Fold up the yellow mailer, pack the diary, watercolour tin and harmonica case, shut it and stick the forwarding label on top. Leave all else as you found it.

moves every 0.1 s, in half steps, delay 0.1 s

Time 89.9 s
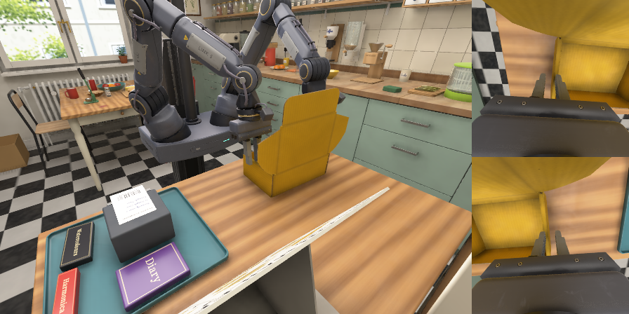C529 R512589392508599488413501450019e446489421 L565589421507599488414500450019e538487490

R497526500 L499526502
R496526499
L500526503
hold
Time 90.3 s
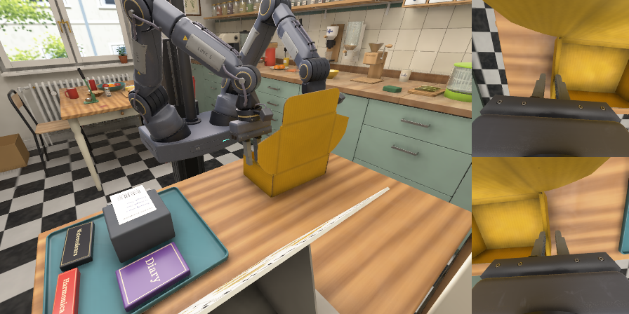C529 R513589392509599488413502450019e446489421 L565589421507599487414500450019e539488489

hold
hold
R494510501499494504500 L500518503503508500500
R492492501501484506500 L500506503503518500500
R486460501501472506500 L503486505504530498500
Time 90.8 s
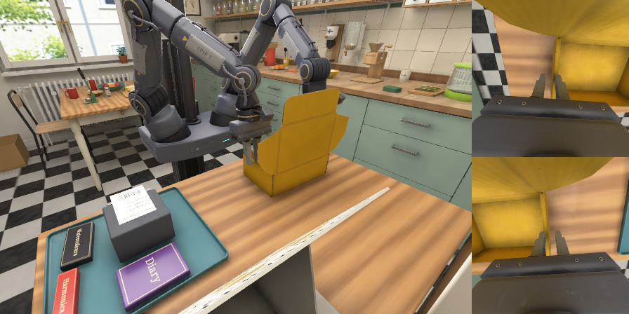C529 R512589392508599489415501447019e445489421 L565589421506599487412499453019e539488490

R470432496499460504500 L508466506503544497500
R433444481499450504500 L518450513501552498500
R401476456501444506540 L528446516501556498500
R400496430502442507540 L536450517501558498500
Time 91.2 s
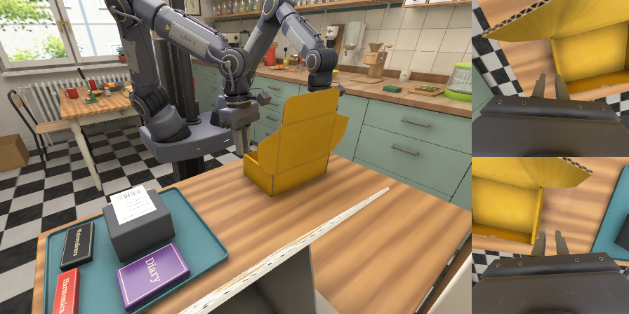C529 R502579388508599491436498423019e435486421 L568582423503599488401501485019e541488494

R412498409502442507540 L540452518501558498500
R430500397502442504540 L540456518504556498500
R436500387501442506540 L541454516504558498505
R440500388501444506540 L540456508503558500500
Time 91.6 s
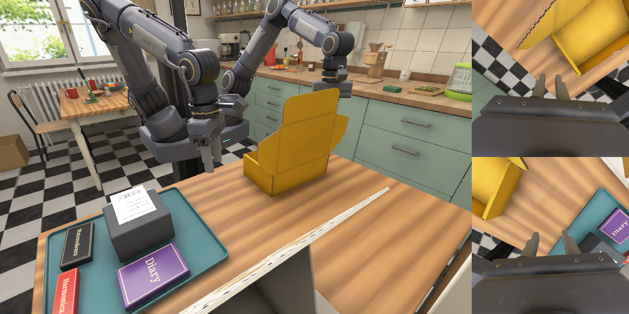C529 R484579368507600496475498403053e423488415 L577571426499599490404502528019e545488500

R440500388501444506530 L541458503503556500500
R441500386499444504500 L541458495503556500500
R441500386499444504500 L540456489501556498500
R440500388501444506500 L537462487501552498500
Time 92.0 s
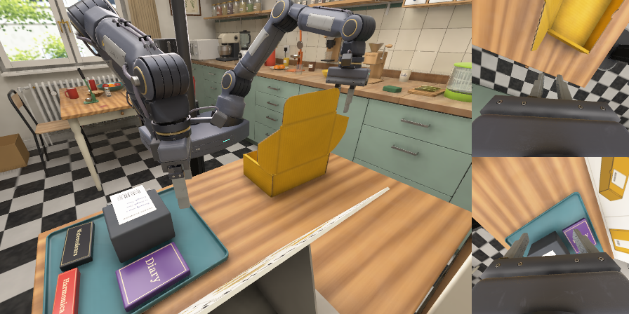C529 R471578343504600499517498401091e421498404 L586562426495600493425501566024e550492498

R442502392501444506500 L533468486501546498500
R454508412499454504500 L523476488503534500500
R466516435497464503500 L515484494501520498500
R480522462497480503500 L506492499500510500500
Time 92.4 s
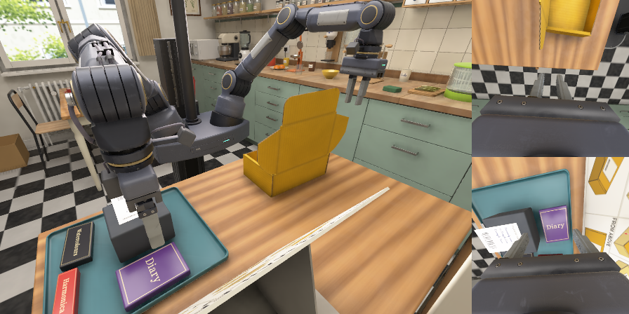C529 R459580322501600501552501414091e423513392 L593555422494600496448500585024e554497492

R492522485
R497516497
hold
hold
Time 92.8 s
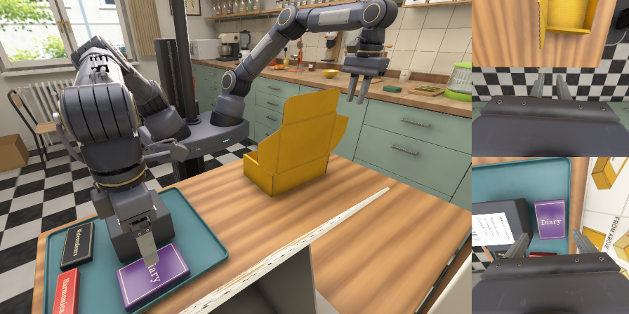C529 R457584318499600501557501418091e424518389 L593555422494600496450500587024e554498491

hold
hold
hold
L500500503
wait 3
R499510502
R500526500500500497500
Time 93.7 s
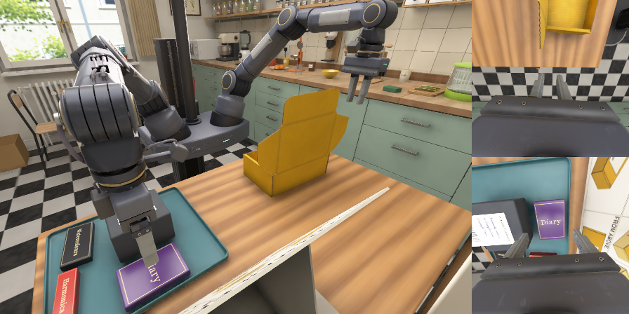C529 R458584318499600500556501417091e424518389 L593555422494600496450500587024e555498491

R500550500
R500566503
R499568504e493528486
R499556502
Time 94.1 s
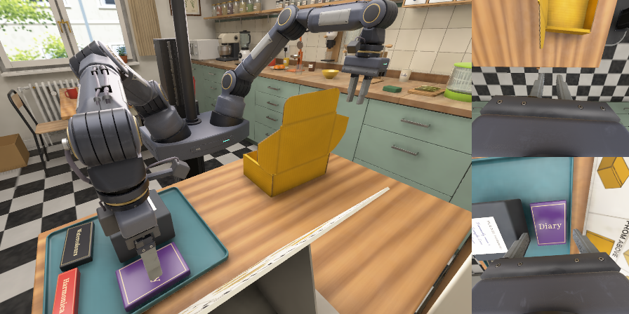C529 R458594318501600500556500417091e423521387 L593555422494600496450500587024e555498491

R499540502
R499526504500500500496
R496514505
R496506505
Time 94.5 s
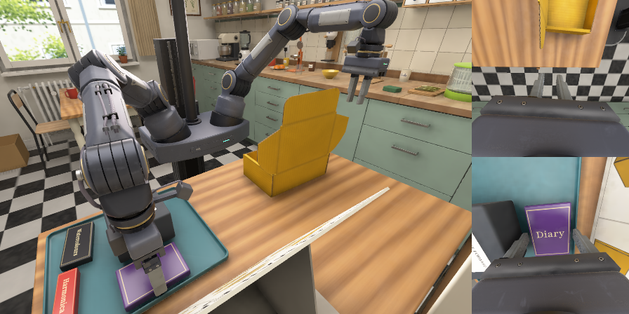C529 R458604318501600500556500417091e422525385 L593555422494600496450500587024e555498491

R499504504
R499506504
hold
hold
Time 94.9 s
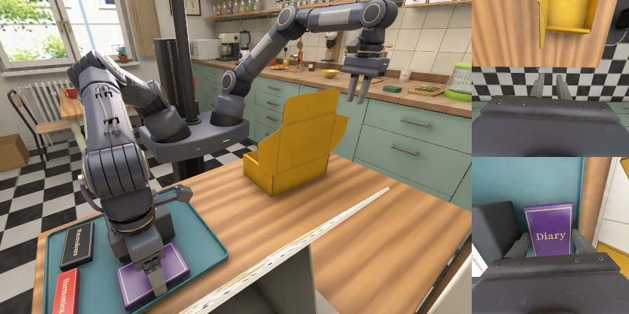C529 R457606318501600500556500417087e422525385 L593555422494600496450500587024e555498491

R500500503500500500489
hold
hold
hold
R500482503
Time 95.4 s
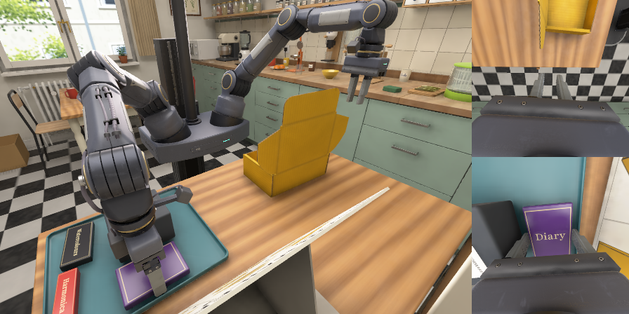C529 R457606318501600500556500417084e422525385 L593555422494600496450500587024e555498491

R500462503
R500428500
R500402503
R502386510500502500500
